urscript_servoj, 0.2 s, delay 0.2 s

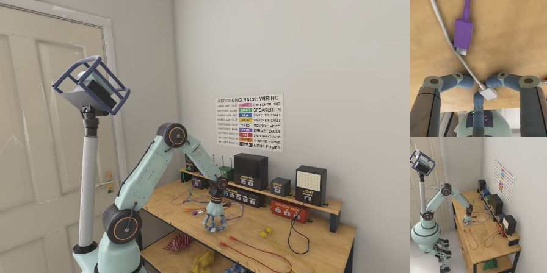R joints 12 23 112 7 43 114, 387 -71 1, -13 8 -99, -66 -75 3, 25, tips 0 -17 132, 19 12 131, -19 10 133. Torso joints 233. Base. Camera -327 -722 628, 72 68 -15, 68 -73 -5
servoj([0.2008, 0.4033, 1.9632, 0.1198, 0.7556, 1.9983])
rq_move(211)
set_thumb([0.000, -0.017, 0.132])
set_index([0.019, 0.012, 0.131])
set_middle([-0.019, 0.010, 0.133])
set_torso([0.233])
set_base([0.000, 0.000, 0.0000])

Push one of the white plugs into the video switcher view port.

servoj([0.2013, 0.4072, 1.9618, 0.1240, 0.7570, 1.9940])
rq_move(216)
set_thumb([0.000, -0.012, 0.132])
set_index([0.020, 0.012, 0.133])
set_middle([-0.019, 0.011, 0.132])
